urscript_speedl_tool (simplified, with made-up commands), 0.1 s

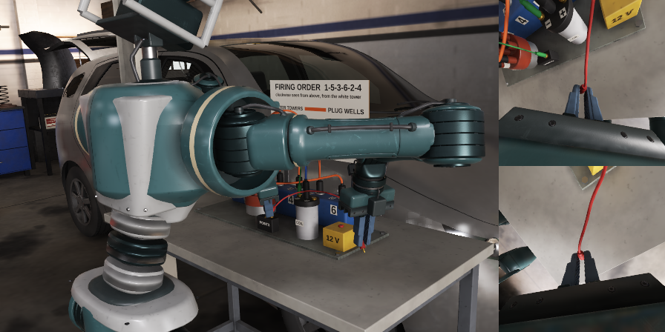R 228 400 1008, -7 99 15, 92 0 40, 10. L 29 380 1189, 9 89 45, 17 43 -88, 10. Base. Camera 1330, -1 22 98, 100 5 0

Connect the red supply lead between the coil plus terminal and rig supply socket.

right: speedl(in_tool([0.083, 0.078, -0.037, -0.01, 0.78, -0.06]), a=5)
right: rq_move(255)
left: speedl(in_tool([0.098, -0.050, -0.035, -0.09, 0.41, -0.98]), a=5)
left: rq_move(254)
set_base([0.000, 0.000, 0.00])
